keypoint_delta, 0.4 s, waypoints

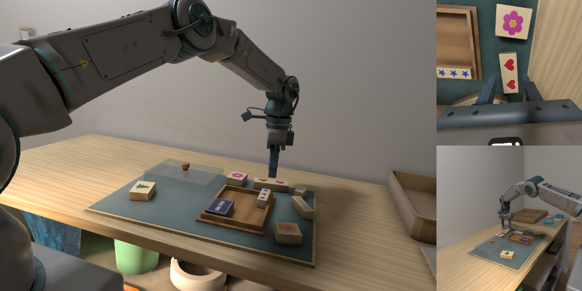R 172 273 797, 1 100 0, 17 0 99, 48. Base. Camera 341, 2 26 97, 100 -7 0

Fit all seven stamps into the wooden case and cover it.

R503532500497499501497499501 B500500500
